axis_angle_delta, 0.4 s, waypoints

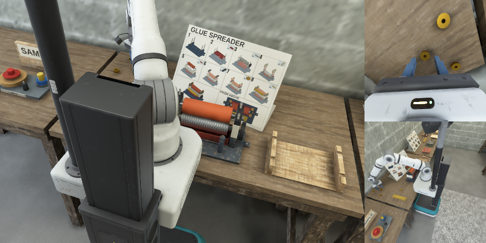R 610 306 34, 0 0 -100, 46 89 1, 48. Base. Camera -502 -229 794, 72 19 -67, 31 -95 6

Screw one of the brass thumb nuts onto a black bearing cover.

position: -0.7 0.2 -1.5
base: 0.0 0.0 0.0
